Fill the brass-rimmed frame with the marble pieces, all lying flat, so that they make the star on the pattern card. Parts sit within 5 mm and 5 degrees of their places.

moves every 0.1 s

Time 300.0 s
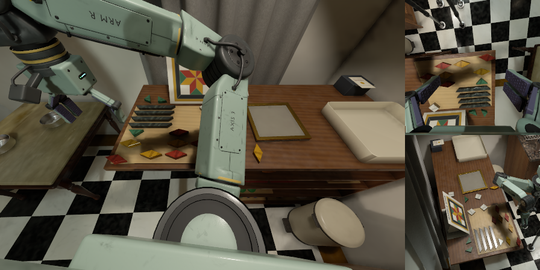C552 R431563311500600500401500510120e512537328

R500500500500500500460
R500504506500504500460
R500509516500511500460
R500516527500518500460
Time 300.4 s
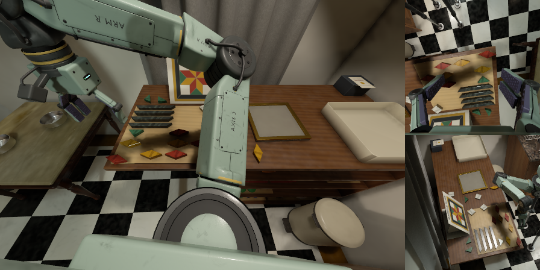C552 R431566316500600500402500521104e513538328

R500522536500525500460
R500525543500529500460
R500529548500532500460
R499531550501534500460
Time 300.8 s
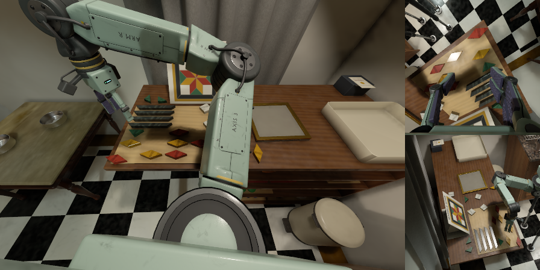C552 R431577335500600499421501561068e517541329

R499531549501534500460
R500532548501534501467
R500534549501535501500
R500535546501533500500
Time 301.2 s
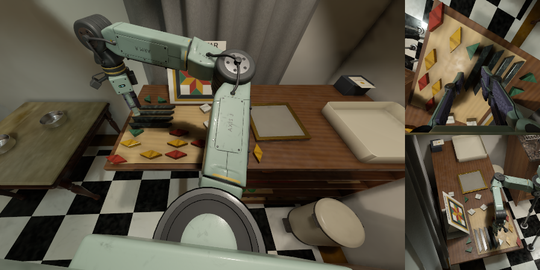C552 R431592356500600499461501592032e516545331

R499534541501531500500
R499532532501527500500
R500529523501522500500
R499522513502515501500
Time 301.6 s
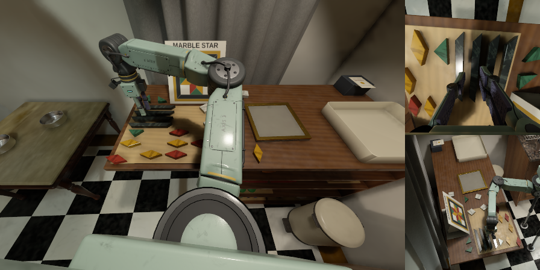C552 R431605368501600499497501600030e513550333

R499515505501507501500
R500509501501502500500
R500506500
hold
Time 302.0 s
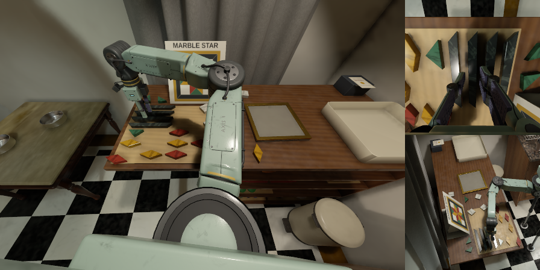C552 R431609369500600500501500600030e514552333

R500501500
hold
hold
R500508500
R500515500
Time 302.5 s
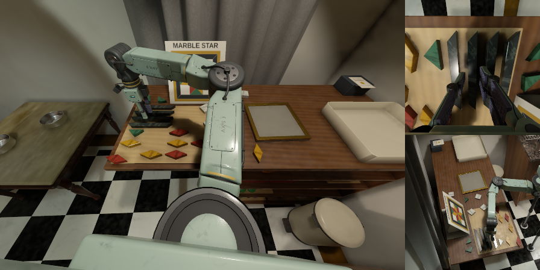C552 R431611369500600500501500600030e514553334

R500517500
R500514500
R500510500
R500506500
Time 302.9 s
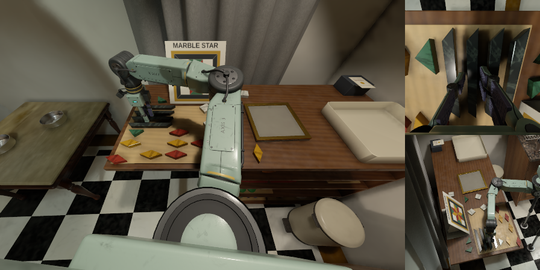C552 R431616369500600500501500600030e514556334

hold
hold
R500499499499500500470
hold
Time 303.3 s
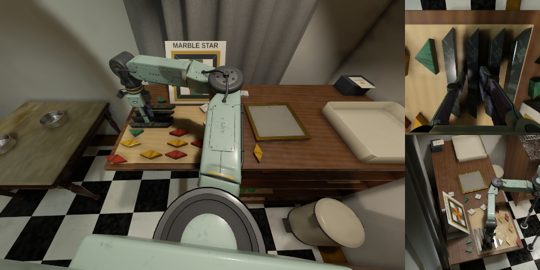C552 R431616369500600499501501600027e514556334

R500500500
hold
hold
hold
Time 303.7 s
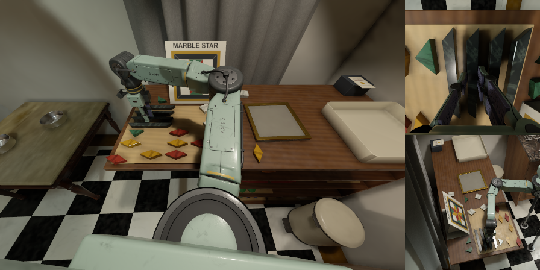C552 R431616369500600499501501600021e514556334

R500500500
R500495500
R500489500
R500484500
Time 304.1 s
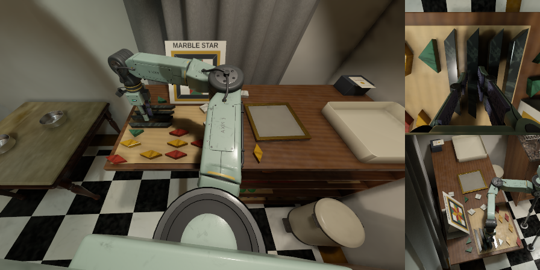C552 R431614368500600499501501600021e514555334

R500483500
R500487500
R500492500
hold
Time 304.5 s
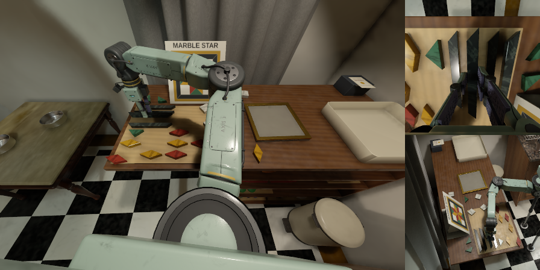C552 R431609369500600499501501600021e514553334

hold
hold
R506491499501506500500
R515482498501513500500
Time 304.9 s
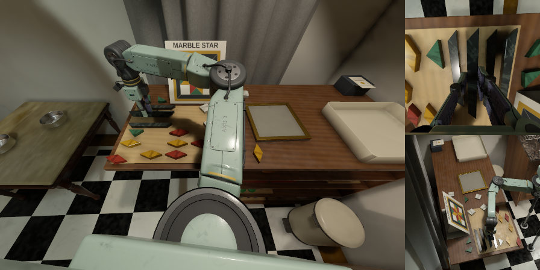C552 R433607368500600500507500600021e515552333

R530481496500520500500
R543487493499525500500
R554493492500529500500
R559497491499531500500
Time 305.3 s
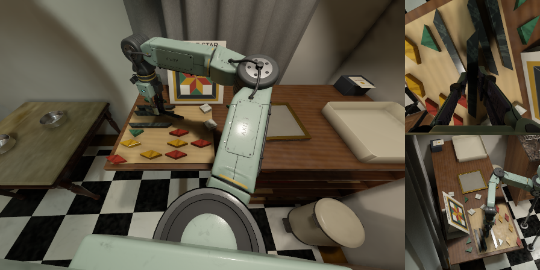C552 R452602365500600501544500590021e530546327

R562499490499533500500
R560499490499532500500e548497471
R560500491499532499500e547509472
R561500491499532499500e544509469
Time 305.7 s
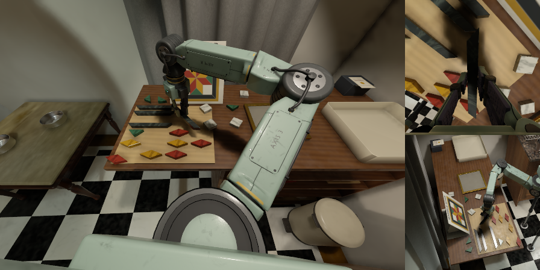C552 R478602361499600500581500559021e552546315

R562500491499533499500
R562499490500533500500
R562500490500533500500
R561500491499532499500
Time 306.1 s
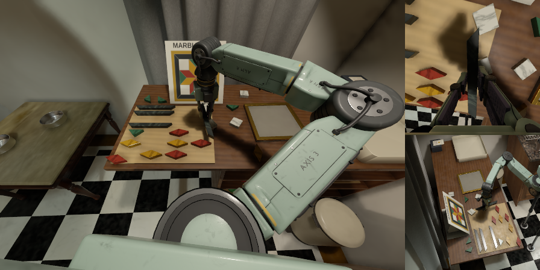C552 R504602357499600501599501514021e569545297

R561499491499533499500
R562499491499533500500
R561500490500532500500
R560500491500532499500
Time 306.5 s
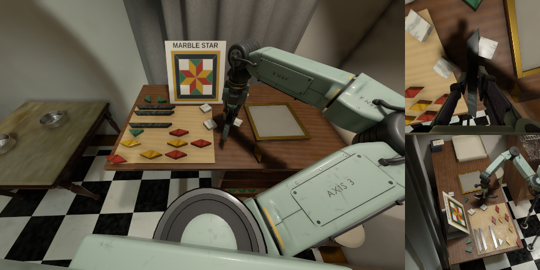C552 R531602353499600500594501465021e578544278

R561499491500533499500
R560499491500532500500e512509469
R562499490500532500500e513517473
R560500490499532500500e509511476
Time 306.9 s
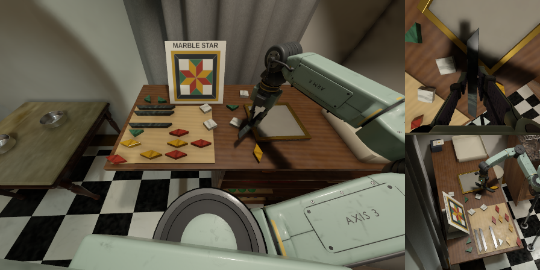C552 R557602349499600501567501426021e584547264

R561499491499533499500e504502478
R560500491500532499500
R556500492500530499500
R551502492500527499500
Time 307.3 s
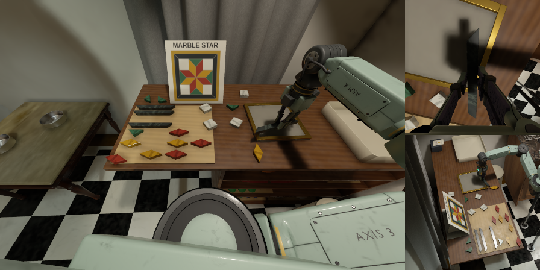C552 R582602345500600500525500403021e585547255

R540507494500523499500
R529511496500517500500
R516513498500510500500
R505512499500504500500
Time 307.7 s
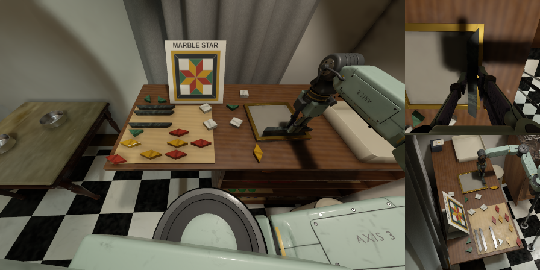C552 R593607343500600500504500400021e586549253

R499508500
R499504500
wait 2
R500499500
hold
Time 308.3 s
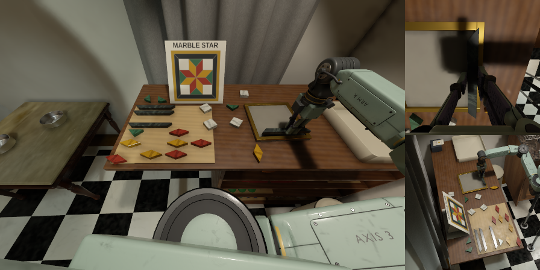C552 R593609343500600500504500400021e586550253

R500500501500500499500
R499500502501500496500
R499501503501500493500
R499505502500500495500
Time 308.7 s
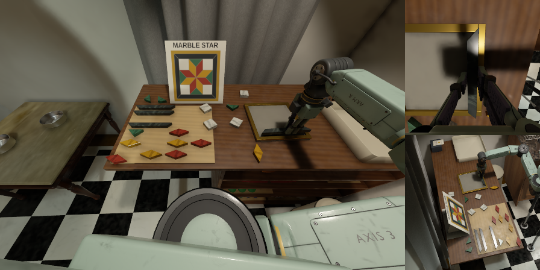C552 R593609344507600501504501400021e586548253

R499508501500500498500
R498507500
R497503500
R498503500500500503500
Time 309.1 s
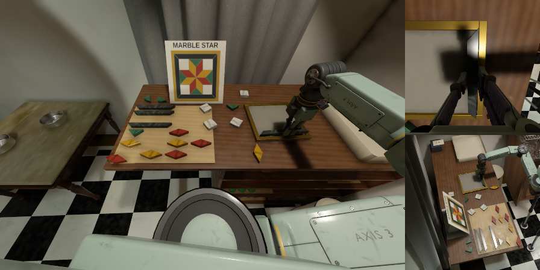C552 R592612344507600501504500400021e586549253

R500506500500500507500
R501506499500500506500
R501504498500500503500
R501502498
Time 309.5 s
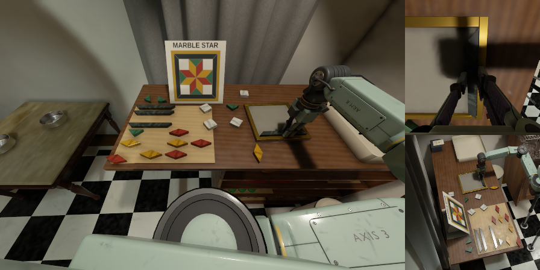C552 R592615344500600501503501400021e587552253

R500501499
R500501499
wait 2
R500501500499500499514
R500501500499500499506
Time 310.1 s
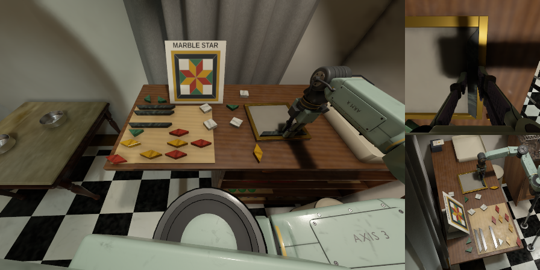C552 R592615344500600500503500400021e587552253

hold
hold
R499493500500500500503
R498482500
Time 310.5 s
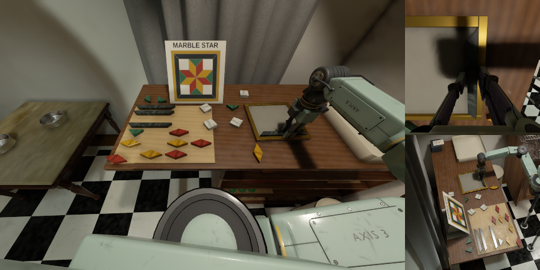C552 R592614344500600500503500400028e587552253

R489474502
R473473506
R459478510
R452487511
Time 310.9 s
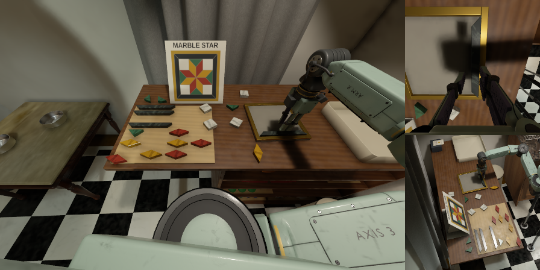C552 R582603346500600500503500400030e585545256

R448493513
R447498513500501501500e498502521
R448500512e501513524
R448501512e497507526
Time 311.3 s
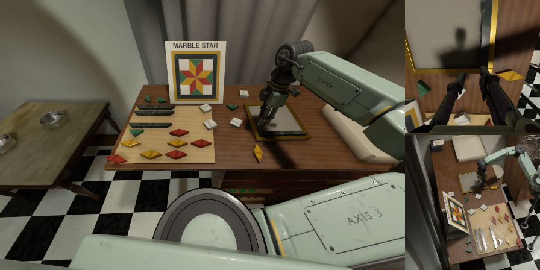C552 R560602351500600500502500400030e583545264

R446500513500500500500e492498528
R447499512
R447500512
R447501513500501501500e489504534
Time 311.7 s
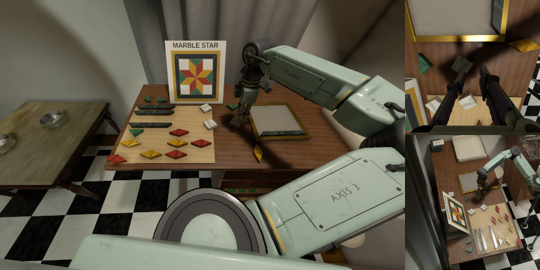C552 R537602357501600500502500400030e579543277

R446500513e488512538
R448500512e484507537
R448500512e479498535
R447500513501501500500e475495535
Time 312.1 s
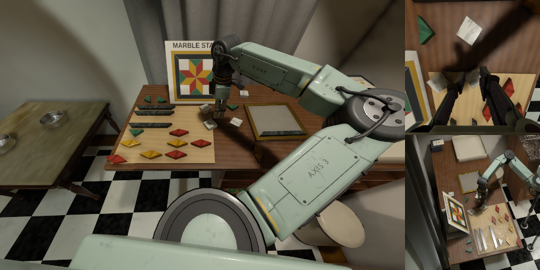C552 R513602362500600500501500400030e571545293

R447500513
R448500512
R446500512
R447500512
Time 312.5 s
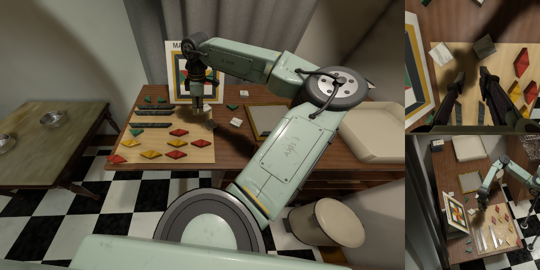C552 R491602367501600500500500400030e558543308

R447500513
R447499513500501501500
R448500512
R447500512e458504525
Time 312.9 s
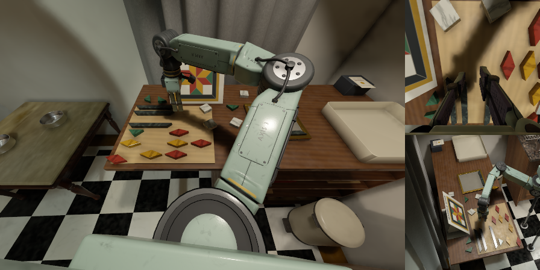C552 R467602373500600500499500400030e541543321

R448501512e456506523
R449501512501501500500e456505519
R453504511
R462508509
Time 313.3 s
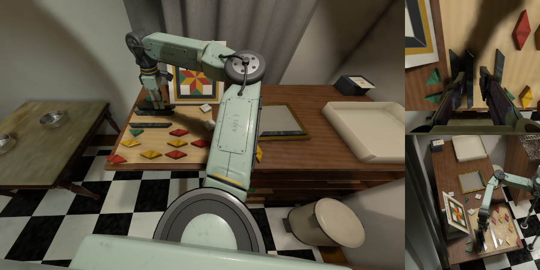C552 R446603378501600500499500400030e521545330

R475512506
R489513503
R497511501
R501506501
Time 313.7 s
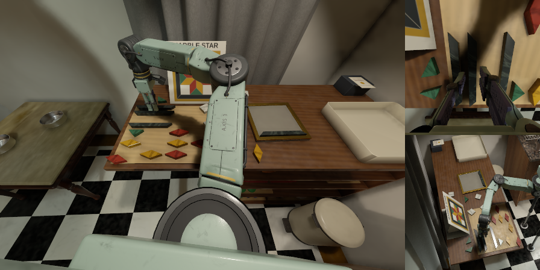C552 R439608379500600500499500400030e515548332

R501503501
hold
hold
hold
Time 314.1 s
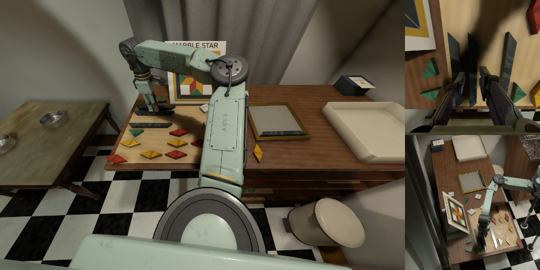C552 R439608380500600500499500400030e516548332

R500508500
R500515500
R500518500
R500515499
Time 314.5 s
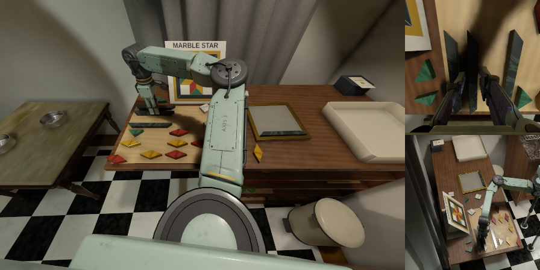C552 R439614380500600500499500400030e516550332

R500510500
R500505500
R500502500
hold
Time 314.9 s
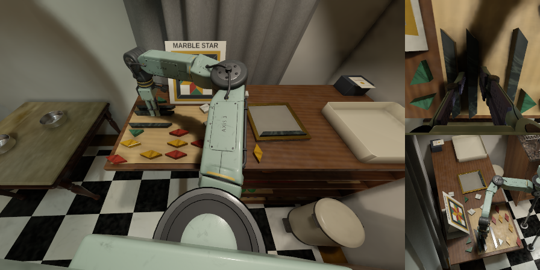C552 R439616380500600500499500400030e516552333

R500500500500499500470
R500500500
hold
hold
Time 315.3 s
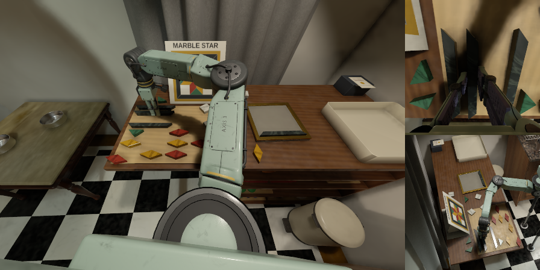C552 R439616380500600500500500400021e516552333

hold
hold
R500499500
R500494500
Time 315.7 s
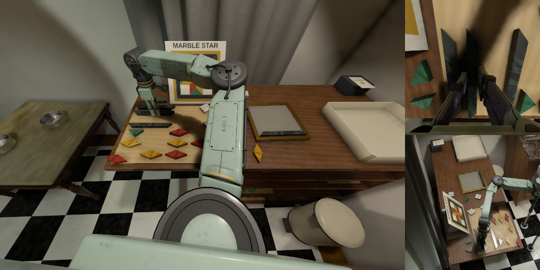C552 R439616380500600500499500400021e516552333

R500488500
R500484500
R500484500
R500488500
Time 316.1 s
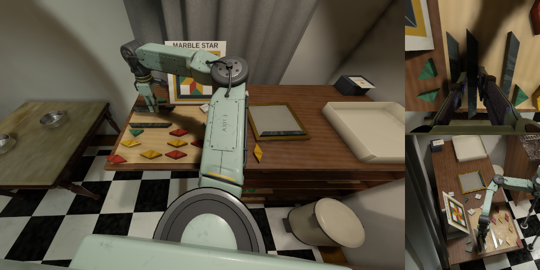C552 R439610380500600500499500400021e516549332

R500492500
hold
hold
hold
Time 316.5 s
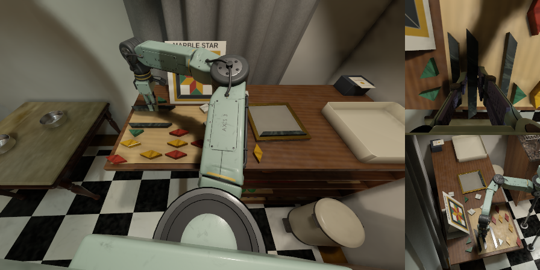C552 R439609380500600500499500400021e516548332

R507490500
R516482501
R531482503
R544488504
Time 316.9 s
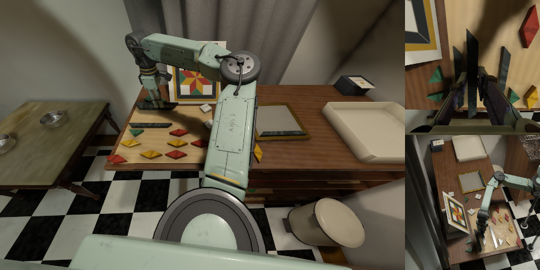C552 R449603381500600501499501400021e521545330

R552493504
R555497504
R555499504499499500500e537504485
R554500505
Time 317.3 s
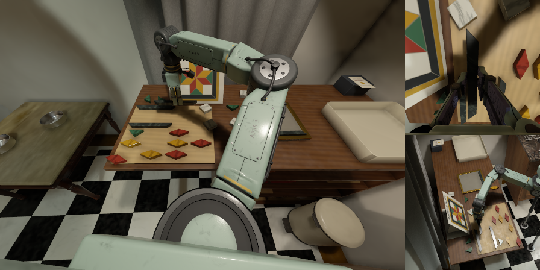C552 R472602382500600500500500400021e538545323

R555500505
R555499504
R555499504
R554500504500499500500
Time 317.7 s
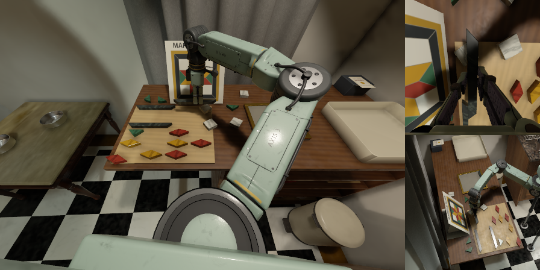C552 R496602384500600500501500400021e552546315

R555500505
R554499505
R554499504
R555499504
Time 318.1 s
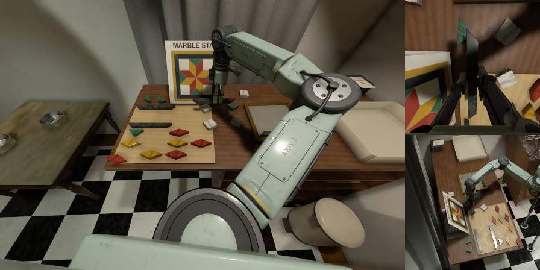C552 R520602386499600500502500400021e561547307

R555500505
R555500505500499499500
R554500504
R554499504
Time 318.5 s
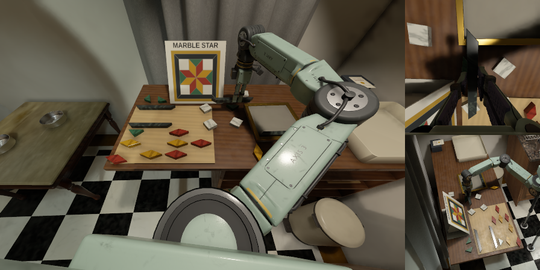C552 R544602388500600500502500400021e567549302

R556499505
R555499505
R555499504500499500500
R554500504
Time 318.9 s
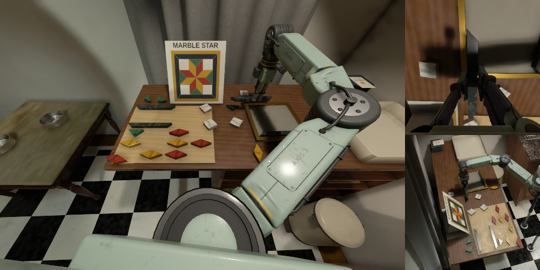C552 R568602390499600499503499400021e569551300

R552501505
R552502505
R543506504
R532510503
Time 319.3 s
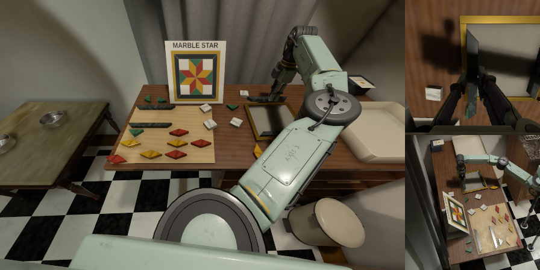C552 R588604391499600500503500400021e567554304

R519513502
R506512501
R500508501
R499504501
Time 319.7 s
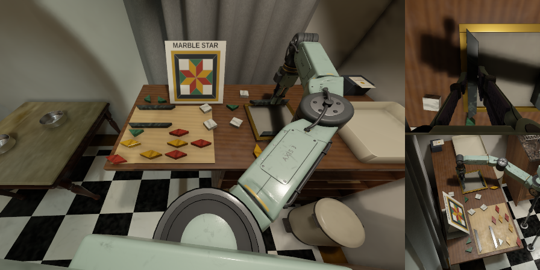C552 R591608392500600500503500400021e566557306

hold
R499500500
hold
hold
R501500500501499496500
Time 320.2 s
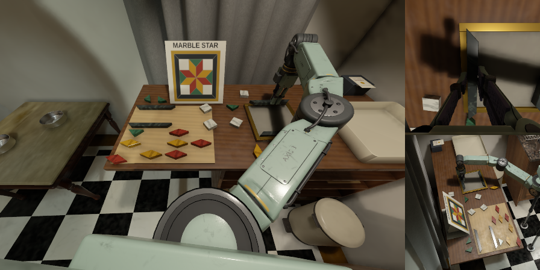C552 R591609392500600500503500400021e566558306

R501502500501499493500
R500505499500500494500
R500507499
R498506500
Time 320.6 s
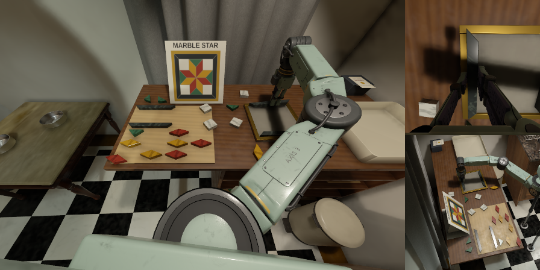C552 R591611392508600500504500400021e568557303

R497503500
R498504500500500503500
R500506500500500507500
R501506501500500506500
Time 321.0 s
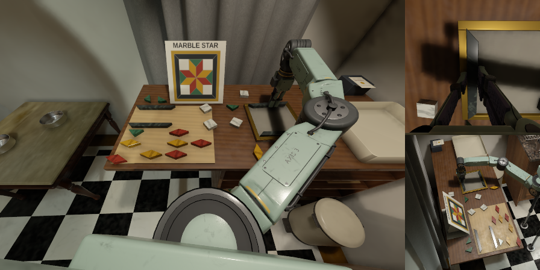C552 R591613392503600500504500400021e568559304

R501504502500500503500
R501502501
R501501501
hold
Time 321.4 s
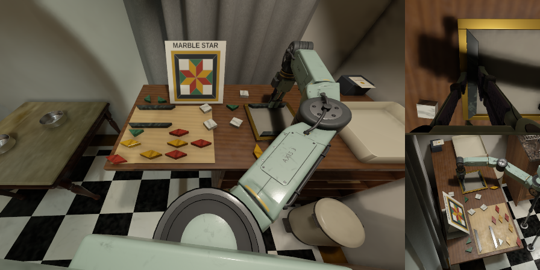C552 R591615392500600500504500400021e567560305

R500500501
hold
hold
R500501501500500500515
R500501501500500500506
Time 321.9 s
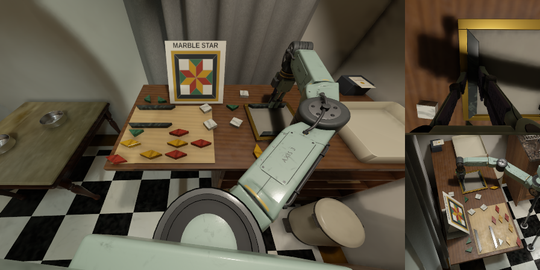C552 R591615392500600500504500400026e567560306

hold
hold
R499494500500500500504
R498483500
